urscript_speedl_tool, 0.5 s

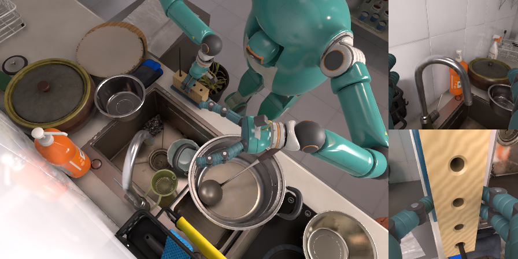R 23 951 648, -27 96 -4, -62 -21 -76, 43, tips 0 -30 146, 12 30 147, -12 31 147. L 44 577 264, -100 7 6, 6 3 100, 126, tips 0 75 145, 12 -74 147, -12 -74 147. Base. Camera 1228, 3 91 42, 100 -4 0

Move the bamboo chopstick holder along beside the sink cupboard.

speedl(in_tool([-0.002, 0.003, -0.012, 0.00, 0.00, 0.00]), a=5) # right
rq_move(208) # right
set_thumb([0.000, 0.063, -0.028]) # right
set_index([0.000, -0.050, -0.018]) # right
set_middle([0.000, -0.050, -0.017]) # right
speedl(in_tool([0.000, 0.000, 0.000, 0.00, 0.00, 0.00]), a=5) # left
rq_move(0) # left
set_thumb([0.000, 0.000, 0.000]) # left
set_index([0.000, 0.000, 0.000]) # left
set_middle([0.000, 0.000, 0.000]) # left
set_base([0.000, 0.000, 0.000])
